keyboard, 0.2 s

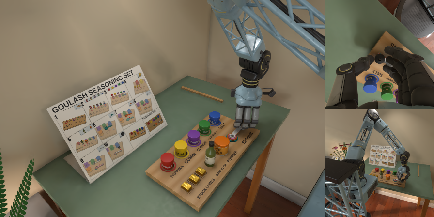R 309 625 773, 0 100 0, -14 0 -99, 32, tips 0 -28 175, 30 20 176, 0 28 179, -30 21 177. Camera 686, -3 58 82, 100 5 0

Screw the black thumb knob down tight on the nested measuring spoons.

> z8 thumb 0 -2 0 index 0 4 1 middle 0 0 -1 ring 0 2 1
